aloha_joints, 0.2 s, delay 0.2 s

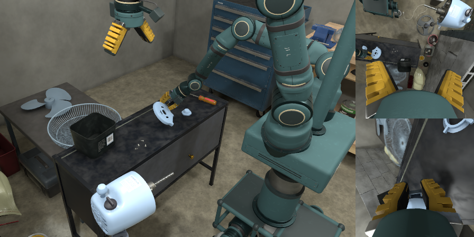R joints -12 78 -8 81 148 17 88, 684 46 783, 55 41 -72, -52 -51 -69, 22. L joints 27 5 0 79 -18 87 -28, 411 500 1297, 0 0 -100, 0 100 0, 87. Torso joints 152. Camera -158 988 1614, 51 -63 -59, -75 -66 6
[0.478, 0.079, -0.004, 1.384, -0.309, 1.514, -0.489, 1.00, -0.212, 1.366, -0.140, 1.414, 2.590, 0.291, 1.528, 0.26, 0.152]

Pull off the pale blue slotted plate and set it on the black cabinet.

[0.477, 0.079, -0.003, 1.383, -0.310, 1.516, -0.488, 1.00, -0.326, 1.417, -0.248, 1.343, 2.658, 0.052, 1.716, 0.07, 0.152]
